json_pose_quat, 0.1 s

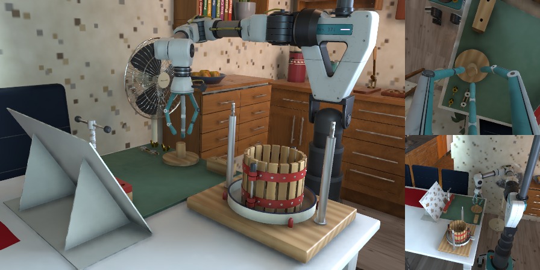R 327 -418 880, 0 1 -100, 97 -25 0, 45, tips 0 -29 199, 25 14 200, -25 14 200. Base. Camera 1264 419 1234, -75 -60 -28, -63 78 2
{"arm": {"position": [0.327, -0.418, 0.880], "rotation": [0.005, -0.790, -0.613, -0.002], "gripper": 0.045, "thumb": [0.000, -0.029, 0.199], "index": [0.025, 0.014, 0.200], "middle": [-0.025, 0.014, 0.200]}, "base": [0.000, 0.000, 0.000]}

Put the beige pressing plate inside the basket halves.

{"arm": {"position": [0.327, -0.425, 0.860], "rotation": [0.002, -0.791, -0.612, -0.001], "index": [0.025, 0.015, 0.200]}}
